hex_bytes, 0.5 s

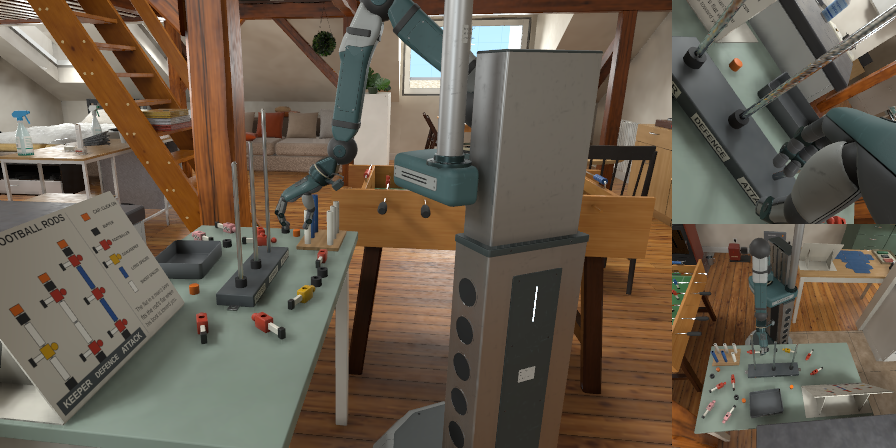R -107 375 1268, -4 99 17, -100 -4 -1, 33, tips 15 23 124, 21 71 125, 4 71 125. Base. Camera 504, 0 28 96, 100 0 0

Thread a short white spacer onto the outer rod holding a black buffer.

30D76E7978BE939C42A6D800800800800800800800800800800800800
